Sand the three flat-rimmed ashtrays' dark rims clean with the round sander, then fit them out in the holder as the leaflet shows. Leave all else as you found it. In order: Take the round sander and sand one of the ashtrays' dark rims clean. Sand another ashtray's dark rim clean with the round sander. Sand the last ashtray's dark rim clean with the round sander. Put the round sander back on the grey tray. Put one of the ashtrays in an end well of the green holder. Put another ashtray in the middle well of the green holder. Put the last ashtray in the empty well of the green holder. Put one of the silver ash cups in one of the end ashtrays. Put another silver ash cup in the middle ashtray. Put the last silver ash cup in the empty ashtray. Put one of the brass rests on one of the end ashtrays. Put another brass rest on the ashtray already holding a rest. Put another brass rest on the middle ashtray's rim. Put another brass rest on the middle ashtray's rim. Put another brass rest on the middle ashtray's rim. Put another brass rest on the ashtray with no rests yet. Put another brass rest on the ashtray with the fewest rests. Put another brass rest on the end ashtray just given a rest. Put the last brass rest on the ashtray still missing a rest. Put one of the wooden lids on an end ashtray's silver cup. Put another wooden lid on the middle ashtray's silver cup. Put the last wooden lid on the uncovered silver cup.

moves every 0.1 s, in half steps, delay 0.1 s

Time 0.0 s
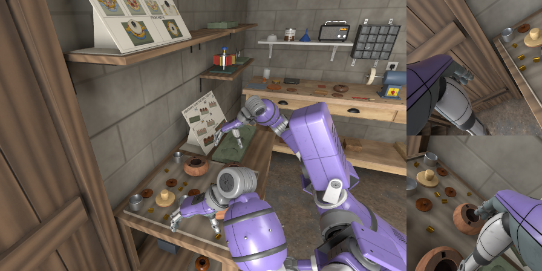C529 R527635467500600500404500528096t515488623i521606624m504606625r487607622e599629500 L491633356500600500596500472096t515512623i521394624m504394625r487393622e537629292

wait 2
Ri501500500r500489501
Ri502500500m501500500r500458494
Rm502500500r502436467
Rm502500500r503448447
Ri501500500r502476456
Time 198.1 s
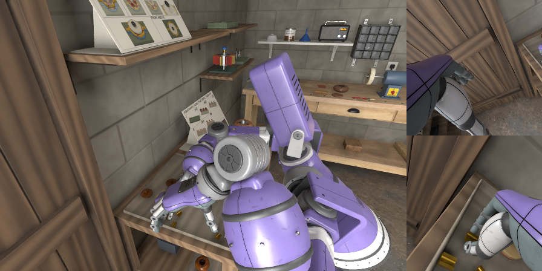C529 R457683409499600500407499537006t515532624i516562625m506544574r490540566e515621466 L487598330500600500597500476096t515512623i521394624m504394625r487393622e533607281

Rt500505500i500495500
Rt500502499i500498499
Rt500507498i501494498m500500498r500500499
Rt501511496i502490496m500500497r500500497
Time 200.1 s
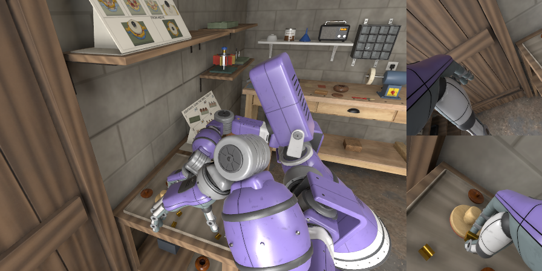C529 R469671430499600500413499548003t515534624i516559625m506545563r490542556e524614486 L487599330500600500597500476096t515512623i521394624m504394625r487393622e533607281

R555484598501516499500
R557484600501516499500
R555482598500518500500e577488565
R554484597499518499500
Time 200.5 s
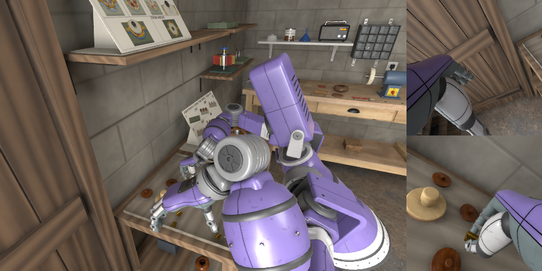C529 R481668451500600500419500559003t515534624i516559625m506545563r490542556e538613503 L487598330500600500597500476096t515512623i521394624m504394625r487393622e533607281

R554484597500518497500
R555484598501516499500t502511497r500501499
R555482598501516499500
R555484598501518499500
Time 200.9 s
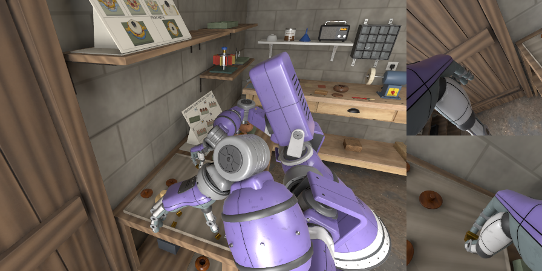C529 R492664471500600500427500568003t515534624i516559625m506545563r490543556e557612515 L487599330500600500597500476096t515512623i521394624m504394625r487393622e533607281

R554484597501518499500
R554484597500516500500
R554484597500516500500
R555482598500518500500
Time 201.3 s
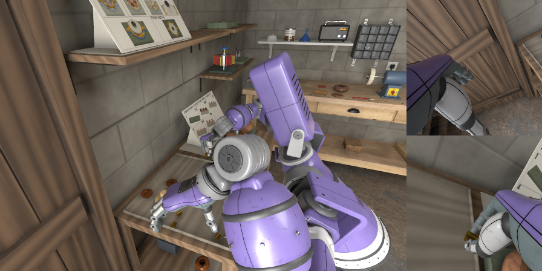C529 R504661492500600500436500577003t516534624i516559625m506545563r490543556e579614522 L487599330500600500597500476096t515512623i521394624m504394625r487393622e533607281

R555484598501518499500
R552484598501518499500
R552486598500518500500
R555490598500516500500e573518489
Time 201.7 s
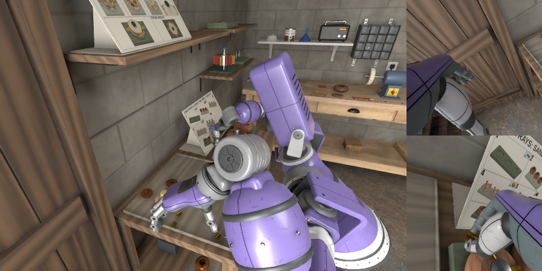C529 R516657513500600500446500584003t516534624i516559625m506545563r490543556e598617522 L487598330500600500597500476096t515512623i521394624m504394625r487393622e533607281

R557498597501516499500e565522485 Le491504502
R554500597501518499500e555520486
R553498595500518500500e546514486
R555502598500518500500e543514485
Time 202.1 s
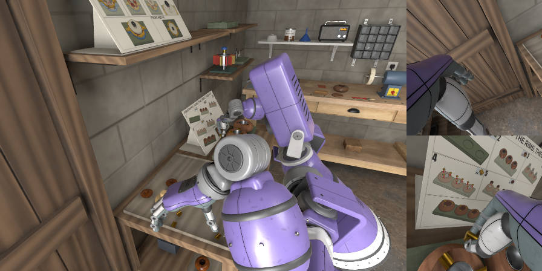C529 R527656534500600500457500590003t516534624i516559625m506545563r490543556e612620519 L487598330500600500597500476096t515512623i521394624m504394625r487393622e532608282

R555500598501516501500
R557500600503516500500
R555500598501518499500
R554502597501518499500
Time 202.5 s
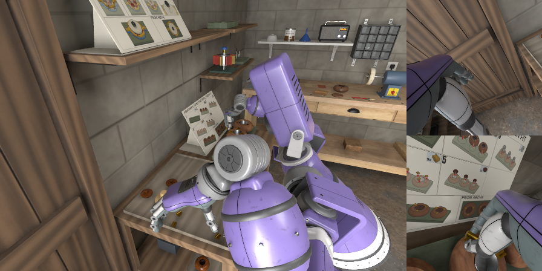C529 R539656554500600499469500595003t516534624i516559625m506545563r490543556e620622517 L487598330500600500597500476096t515512623i521394624m504394625r487393622e532608282

R555504598501518501500e503506497
R554506597501516501500e500506500
R555508598503516500500e493498504
R546508582501514499500e488496505
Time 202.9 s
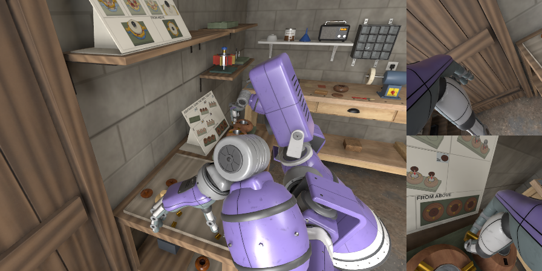C529 R551657575500600499481501598003t516534624i516559625m506545563r490543556e621623516 L487598330500600500597500476096t515512623i521394624m504394625r487393622e532608282

R532508560501512499500 Le504496499
R518508535
R506508516503502500500
R503506506
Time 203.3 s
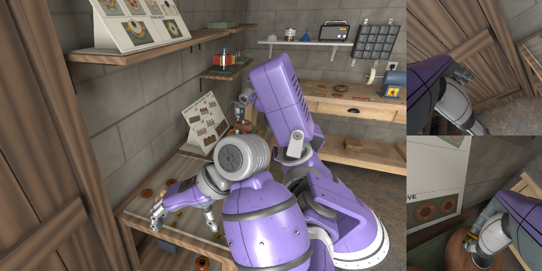C529 R558659589500600499489501599003t516534624i516559625m506545563r490543556e619622517 L487598330500600500597500476096t515512623i521394624m504394625r487393622e533607281

hold
hold
hold
R501510499500504500500
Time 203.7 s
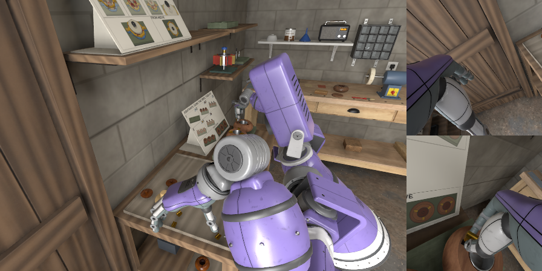C529 R559659590500600500489500599003t516534624i516559625m506545563r490543556e619622517 L487598330500600500597500476096t515512623i521394624m504394625r487393622e533607281

R501518499503506500500
R501516499
R500512500
R500510500
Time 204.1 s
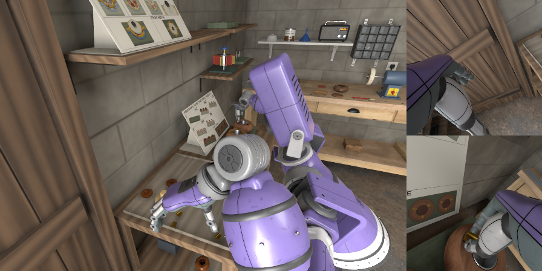C529 R559662589500600501492499600003t516534624i516559625m506545563r490543556e620622517 L487598330500600500597500476096t515512623i521394624m504394625r487393622e533607281

R499506499
hold
R500500500
hold
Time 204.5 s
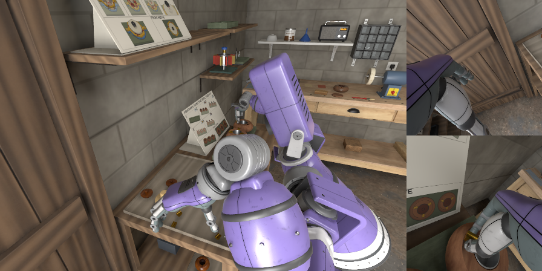C529 R559663589500600501492499600003t516534624i516559625m506545563r490543556e620622517 L487598330500600500597500476096t515512623i521394624m504394625r487393622e533607281

hold
Rt501506499i500495499
R500500500t499500500i500499500
Rt500499500i500501500
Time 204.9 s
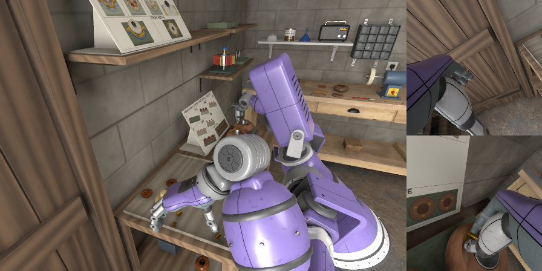C529 R559663589500600501492499600004t516534624i516560625m506545563r490543556e620622517 L487598330500600500597500476096t515512623i521394624m504394625r487393622e533607281

Rt500498500i500501500
Rt500498500i500502500
Rt500497500i500503500
Rt500494500i500505500m500499504r500498504
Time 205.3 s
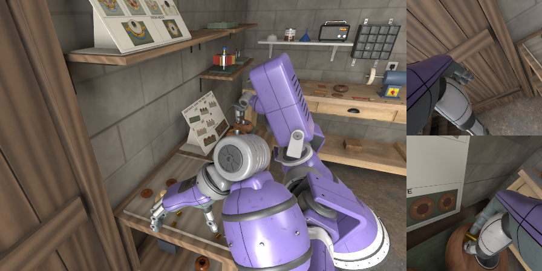C529 R559663589500600501492499600007t515532625i516561626m506545563r490543556e620622517 L487598330500600500597500476096t515512623i521394624m504394625r487393622e533607281

Ri499504500r500497506
Rt500497500m500499508r500498507
Rm500500505r500499506
Rm500500504r500500504
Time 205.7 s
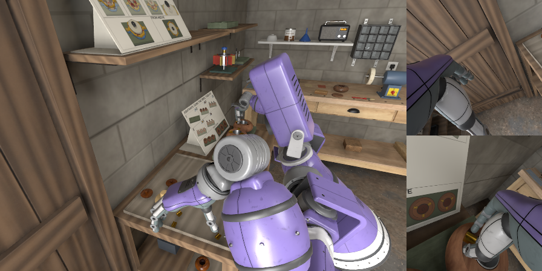C529 R559663589500600501492499600013t515527624i515566626m506544569r490541562e620622517 L487598330500600500597500476096t515512623i521394624m504394625r487393622e533607281

Rm500500502r500500503
Rm500500502
Rm500500502
Rm500500502
R500492500m500500502
R500476500
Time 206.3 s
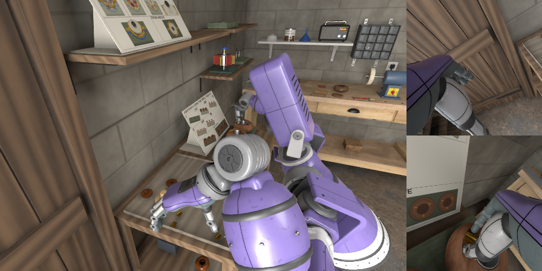C529 R559663589500600501492499600014t515527625i515566626m507543573r490541566e620622517 L487598330500600500597500476096t515512623i521394624m504394625r487393622e533607281

R497468497
R496476493500498500500
R486486472499494499500i500501500
R472492442500490500500e509510495
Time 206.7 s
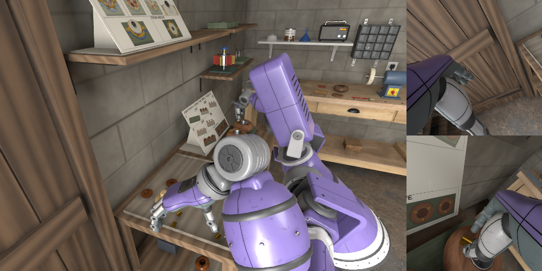C529 R559659589500600501492499600014t515527625i515566626m507543574r490541566e620622517 L487598330500600500597500476096t515512623i521394624m504394625r487393622e533607281

R460494416500486500500
R454496407500484500500
R455500404499484499500
R452500401497482500500
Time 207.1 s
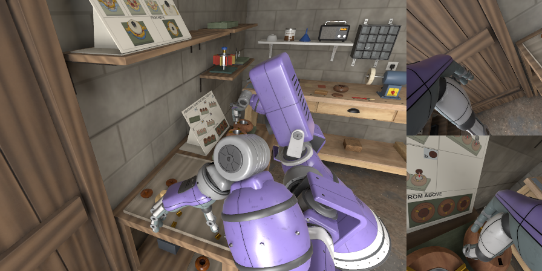C529 R551657573500600502482498598014t515527625i515567626m507544574r490541566e623623515 L487598330500600500597500476096t515512623i521394624m504394625r487393622e533607281

R452500401497482500500e496504501
R451500399499482501500
R450500402499482501500
R450502402497482500500
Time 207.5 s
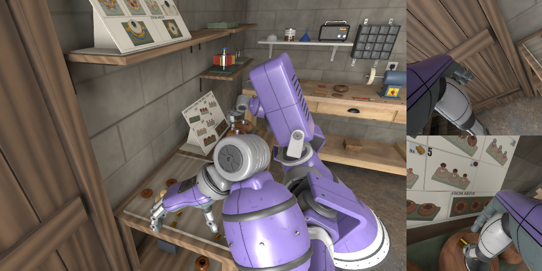C529 R541657552500600502470498595014t515527625i515567626m507544574r490541566e622624516 L487599330500600500597500476096t515512623i521394624m504394625r487393622e533607281

R452502401499484499500
R452500401499484499500
R452500401499482499500
R452502404497482500500
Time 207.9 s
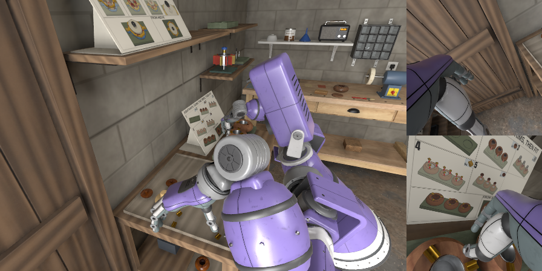C529 R532657534500600502460498592014t515527625i515567626m507544574r490541566e616621518 L487598330500600500597500476096t515512623i521394624m504394625r487393622e533607281

R450504402499482501500
R452508401499482501500
R452510401500482500500
R452512404499484499500e410480508 Le500502500
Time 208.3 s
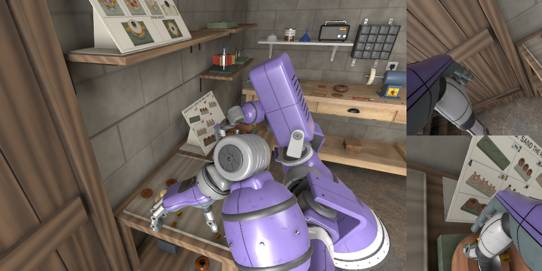C529 R521658511499600501447499585014t515527625i515567626m507544574r490541566e602618522 L487598330500600500597500476096t515512623i521394624m504394625r487393622e533607281

R452512404499484499500e404476500
R450510402499482501500e401476494
R453512402499482501500
R452512401499482499500
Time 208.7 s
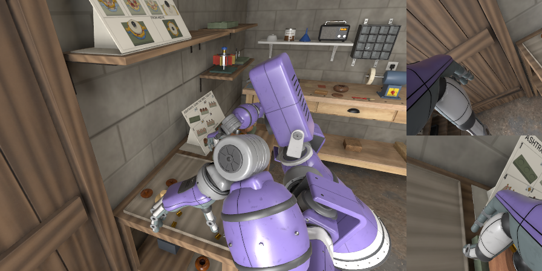C529 R511660490500600501437499578014t515527625i515567626m507544574r490541566e582613522 L487599330500600500597500476096t515512623i521394624m504394625r487393622e532607282

R452512401499482499500
R452512401499482501500e395490460
R452512401499484501500e396490453
R452512401500484500500e401492446
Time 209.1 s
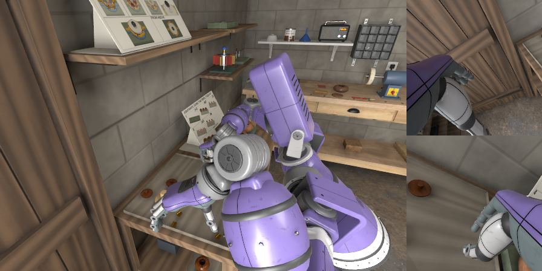C529 R502662472500600501429500570014t515527625i515567626m507544574r490541566e559611516 L487598330500600500597500476096t515512623i521394624m504394625r487393622e532607282

R452512404500482500500e410496441
R452512404499482501500e419502439
R452512401499482501500e422502430
R455512404499484501500e432504432
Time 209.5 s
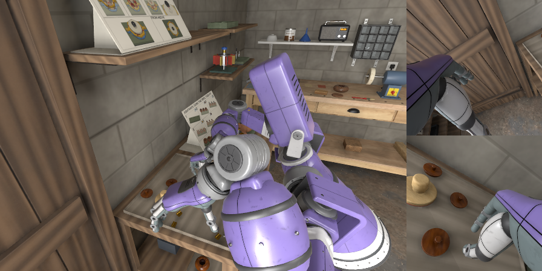C529 R491665451500600501420500561014t515527625i515567626m507544574r490541566e539610503 L487598330500600500597500476096t515512623i521394624m504394625r487393622e532607282

R453512402499482501500e436504426
R452514404500482500500
R450512402500482500500
R452516401499482501500
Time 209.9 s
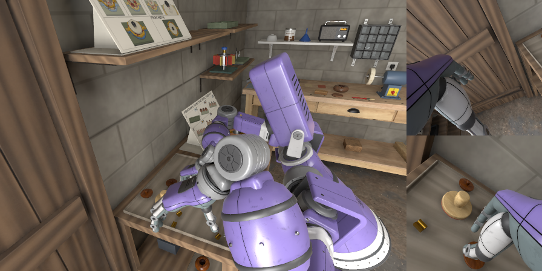C529 R480668428500600501413500549014t515527625i515567626m507544574r490541566e525611487 L487598330500600500597500476096t515512623i521394624m504394625r487393622e532607281

R454514407499484501500e461510420
R457514410499484501500e469506426
R462512421499486501500e477504435
R470508439499488501500e484506450
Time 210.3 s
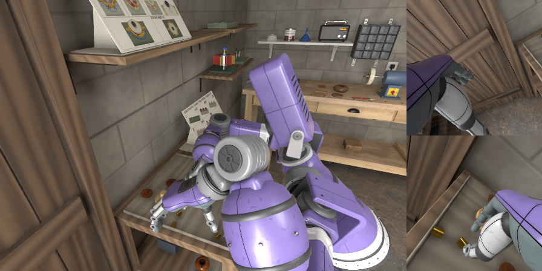C529 R471671408501600500408500538014t515527625i515567626m507544574r490541566e516613470 L487599330500600500597500476096t515512623i521394624m504394625r487393622e532608282

R481506463
hold
hold
hold
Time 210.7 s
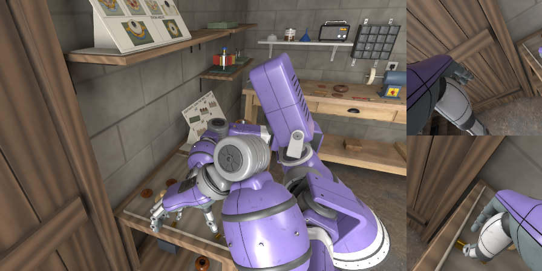C529 R466673399500600500406500533014t515527625i515567626m507544574r490541566e514614462 L487599330500600500597500476096t515512623i521394624m504394625r487393622e532607282

hold
R499522501
R499544501
R500546500
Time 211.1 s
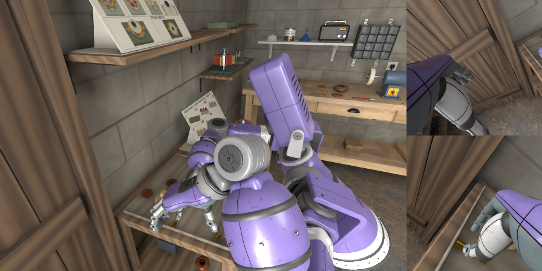C529 R466674399500600500406500533014t515527625i515567626m507544574r490541566e514615462 L487598330500600500597500476096t515512623i521394624m504394625r487393622e532607282

R500534500t500503500i500497500
R500526500t500505499i500496499
R500516500t500502500i500498500
R500508500t500503499i500497499
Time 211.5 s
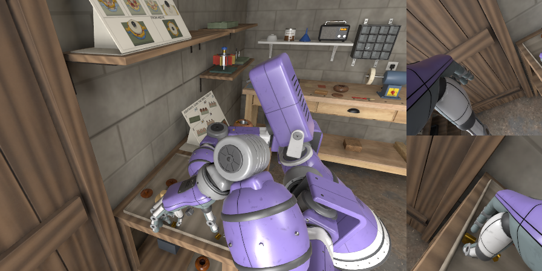C529 R466681399500600500406500533012t515528625i515566626m507544574r490541566e514620462 L487598330500600500597500476096t515512623i521394624m504394625r487393622e532607282

Rt500506499i501493499m500500498r500500498
Rt500499500i500499500m500500501r500499500
Rt500500501i500500501r500500501
Rt500499500i500501500m500500501r500500501
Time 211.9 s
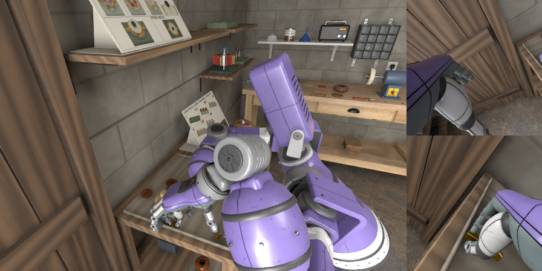C529 R466683399500600500406500533005t515533624i516561625m507543573r490540565e514621462 L487598330500600500597500476096t515512623i521394624m504394625r487393622e532607282

Rt500506499i500494499m500500498r500500499
Rt501511497i502489497m500500497r500500497
Rt500503501i500497501m500500501r500500501
Rt500501500i500499500m500500501r500500501
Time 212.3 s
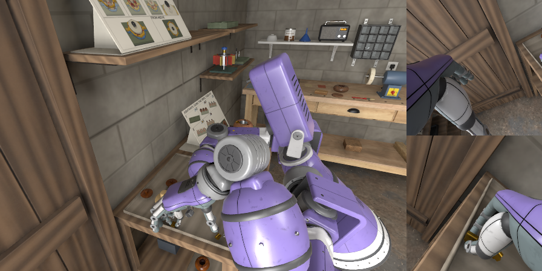C529 R466683399500600500406500533003t515534624i516560625m507543573r490540565e514621462 L487598330500600500597500476096t515512623i521394624m504394625r487393622e532607282

Rt500505498i500495498m500500499r500500499
Rt501510496i501491496m500500497r500500497
Rm500500497
Rt501511497i502490497m500500497r500500497
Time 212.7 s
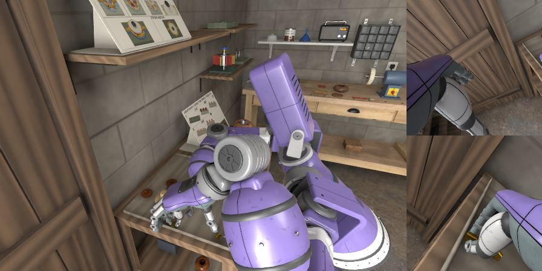C529 R466683399500600500406500533003t515534624i516560625m507544572r490540564e514621462 L487598330500600500597500476096t515512623i521394624m504394625r487393622e532607282

Rm500500497r500500497
Rm500500497
Rm500500497r500501497
R500498500
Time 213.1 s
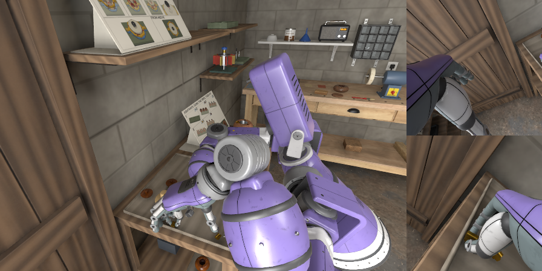C529 R466683399500600500406500533003t515534624i516560625m507544568r490540560e514621462 L487598330500600500597500476096t515512623i521394624m504394625r487393622e532607282

R500482500t501510497m500500497r500501497
R501468501
R504468507m500500497r500501498e502476509
R505476520500504500500
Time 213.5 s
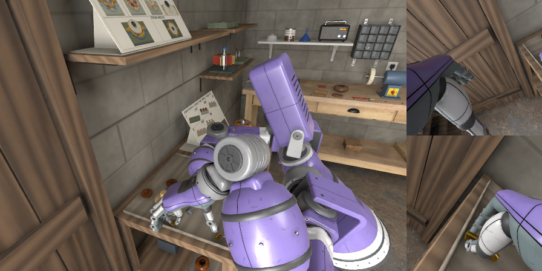C529 R466680399500600500406500533003t515535624i516560625m507544565r490541557e514619462 L487598330500600500597500476096t515512623i521394624m504394625r487393622e532607282

R513478550500516500500
R522476582500526500500m500501499r500501499
R528476604500530500500e527480572
R531482607501530499500
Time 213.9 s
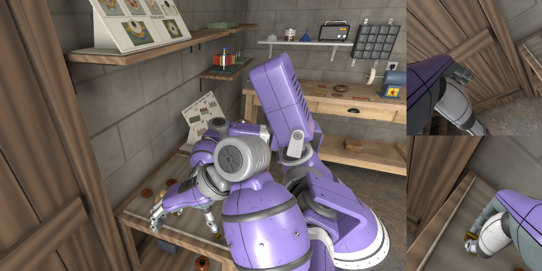C529 R468675407500600500408500540003t515535624i516560625m507544563r490542556e516616470 L487599330500600500597500476096t515512623i521394624m504394625r487393622e533607281

R532484605501532499500
R534484604501532499500
R535484605500532500500e544490568
R538484606500532500500e551484570
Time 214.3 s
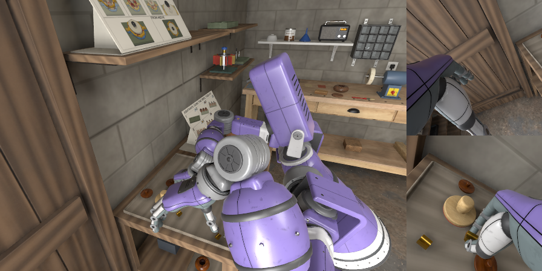C529 R474671429499600500420500559003t515535624i516560625m507545563r490543555e524614486 L487599330500600500597500476096t515512623i521394624m504394625r487393622e533607281

R541484603500532497500
R541482603500532497500
R541484600501532499500e560492559
R544484600501534499500e562474552
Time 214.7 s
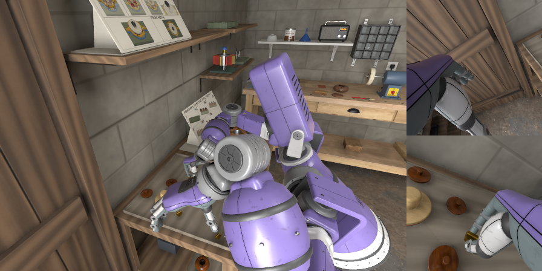C529 R484667453500600499437500578003t515535624i516560625m507545563r490543555e535612500 L487598330500600500597500476096t515512623i521394624m504394625r487393622e532607281

R545484599501534499500e567474548 Le504496499
R548482602501534499500t502510497e572488548
R551484599501532499500e575500545 Le500502500
R550482595500532500500e578498540
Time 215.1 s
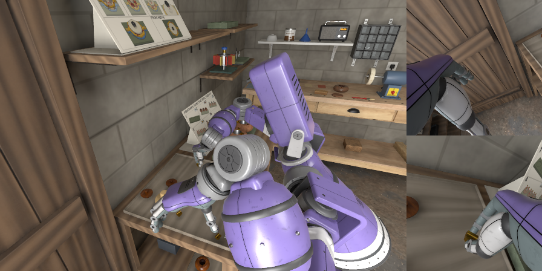C529 R492664472500600500456500590003t515535624i516560625m507545563r490543555e550608511 L487599330500600500597500476096t515512623i521394624m504394625r487393622e533607281

R551484596500532500500
R551482596501532499500
R554484594501532499500
R556484592500532500500
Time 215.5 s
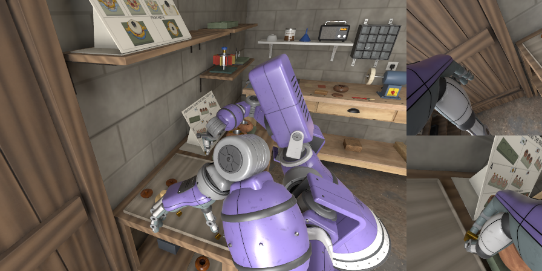C529 R504660495500600500480500598003t516534624i516560625m507545563r490543555e567609518 L487598330500600500597500476096t515512623i521394624m504394625r487393622e532608282

R558482593500532500500e574510514
R560484591501532499500e570508510
R561490593501534499500
R563494591501534499500
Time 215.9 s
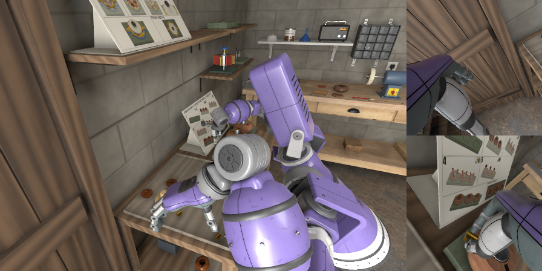C529 R516656514500600499504501600003t516534624i516560625m507545563r490543555e583612522 L487598330500600500597500476096t515512623i521394624m504394625r487393622e533607281

R566496589501532499500
R565500584501530499500
R549502564500524500500
R536500546501518501500
